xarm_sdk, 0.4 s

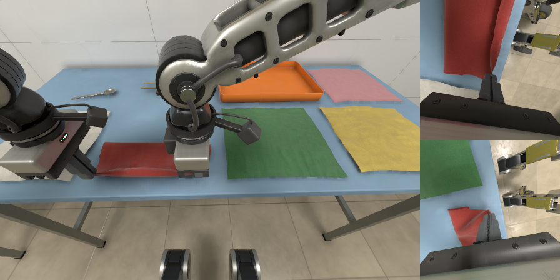R 294 25 50, 1 0 -100, -100 -2 -1, 2. L 289 254 49, 1 0 -100, -100 -2 -1, 2. Base. Head 0 49. Camera 118 0 344, 66 0 -75, 0 -100 0
right.set_servo_cartesian([293.6, 25.1, 49.6, -179.6, -0.3, -88.9])
right.set_gripper_position(15)
left.set_servo_cartesian([289.3, 254.3, 48.9, -179.6, 0.0, -88.7])
left.set_gripper_position(16)
base.move(0.0, 0.0, 0.0)
head.move(0.0, 48.7)

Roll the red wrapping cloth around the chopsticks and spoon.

right.set_servo_cartesian([286.8, 24.4, 25.7, -180.0, -0.2, -88.9])
right.set_gripper_position(23)
left.set_servo_cartesian([281.0, 254.2, 25.6, -180.1, 0.1, -88.7])
left.set_gripper_position(23)
head.move(-0.1, 48.7)
